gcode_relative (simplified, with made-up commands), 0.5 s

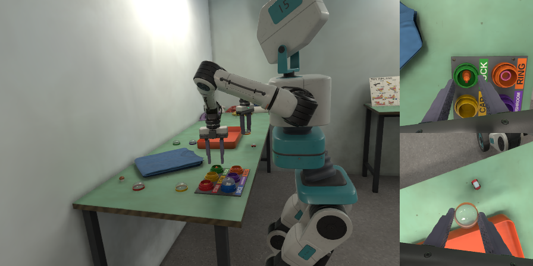R 312 -490 89, 0 0 -100, 49 87 0, 51. L 400 -24 61, 0 0 -100, -99 -11 0, 50. Base. Camera 104 1090 485, 30 -92 -24, -95 -29 -9

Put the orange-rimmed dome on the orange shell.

T1 G91 G1 X-0.9 Y21.6 Z1.3 A0.0 B0.1 C1.0 S41.5
T2 G91 G1 X8.6 Y5.4 Z4.0 A0.4 B0.3 C-1.4 S50.1
